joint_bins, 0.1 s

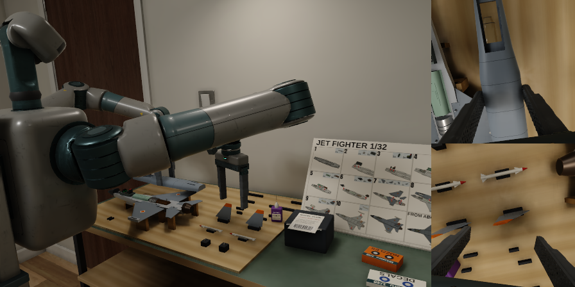R joints 104 40 -112 108 -84 74 -94, 585 -209 884, 0 1 -100, 36 93 1, 107. L joints 106 28 -114 100 -79 72 -23, 616 130 902, 1 0 -100, 100 0 1, 64. Torso joints 647. Base. Camera -350 -816 1315, 80 57 -20, 57 -82 -6

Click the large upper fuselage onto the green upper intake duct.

128 128 128 128 128 128 128 213 131 129 128 139 127 127 138 115 128 128 128 128
